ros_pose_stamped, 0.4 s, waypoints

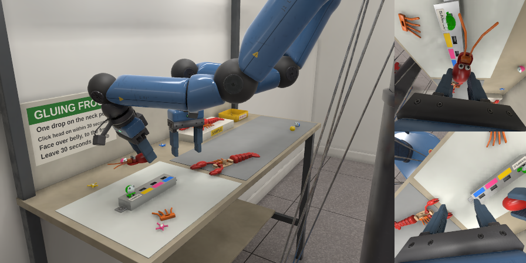R 453 109 106, 0 0 -100, 70 72 0, 63. L 541 191 110, -24 -40 -88, 85 -52 0, 37. Base. Camera 118 935 428, 33 -90 -29, -94 -34 -1
right_pose: {position: {x: 0.4535, y: 0.1094, z: 0.1061}, orientation: {x: 0.377, y: 0.926, z: 0.000, w: 0.001}}
right_gripper: {position: 0.0628}
left_pose: {position: {x: 0.5412, y: 0.1911, z: 0.1095}, orientation: {x: 0.846, y: 0.474, z: -0.211, w: 0.119}}
left_gripper: {position: 0.0366}
base: {forward: 0.0000, left: 0.0000, turn_left: 0.000}

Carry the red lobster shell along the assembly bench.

right_pose: {position: {x: 0.4538, y: 0.1085, z: 0.1059}, orientation: {x: 0.377, y: 0.926, z: 0.000, w: 0.001}}
left_pose: {position: {x: 0.5414, y: 0.1902, z: 0.1096}, orientation: {x: 0.847, y: 0.473, z: -0.211, w: 0.118}}
left_gripper: {position: 0.0267}
base: {forward: -0.0025, left: 0.0934, turn_left: 0.000}
